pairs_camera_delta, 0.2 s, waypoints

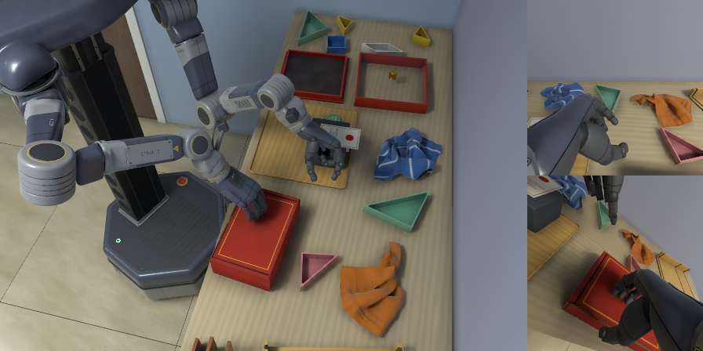R -47 72 1153, -2 57 82, 94 30 -19, 56, tips 15 8 125, 21 78 125, 4 80 125, -13 76 122, -27 76 110. L 151 0 1130, 4 95 30, -100 5 -3, 21, tips 15 -21 125, 15 -70 126, 6 -44 74, -10 -40 66, -21 -39 60. Base. Camera 1863, -3 -59 -81

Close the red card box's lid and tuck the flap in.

R: position x=-2 y=+0 z=-23 rotation rx=+0.0 ry=-2.1 rz=-2.8 grip=-15 thumb thumb_x=+0 thumb_y=+12 thumb_z=+0 index index_x=+0 index_y=-5 index_z=+0 middle middle_x=+0 middle_y=-11 middle_z=+0 ring ring_x=+0 ring_y=-5 ring_z=+0 little little_x=+0 little_y=-3 little_z=+0 | L: position x=+29 y=+5 z=-2 rotation rx=+6.8 ry=-1.7 rz=+6.6 grip=-4 thumb thumb_x=+0 thumb_y=-4 thumb_z=-1 index index_x=+0 index_y=+7 index_z=-1 middle middle_x=+0 middle_y=+0 middle_z=+0 ring ring_x=+0 ring_y=+0 ring_z=-1 little little_x=+0 little_y=+0 little_z=-1 | base forward=+0 left=+0 turn_left=+0.0
